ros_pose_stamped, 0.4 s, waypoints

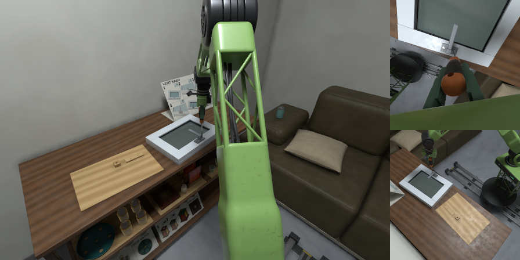R 851 -272 200, 0 0 -100, 82 -57 0, 31. Camera 20 158 738, 75 -35 -56, -42 -91 0
pose: {position: {x: 0.8514, y: -0.2723, z: 0.2001}, orientation: {x: 0.885, y: 0.466, z: 0.002, w: 0.002}}
gripper: {position: 0.0312}

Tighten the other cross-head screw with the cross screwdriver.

pose: {position: {x: 0.8515, y: -0.2723, z: 0.1981}, orientation: {x: 0.989, y: 0.150, z: 0.000, w: 0.001}}
gripper: {position: 0.0008}
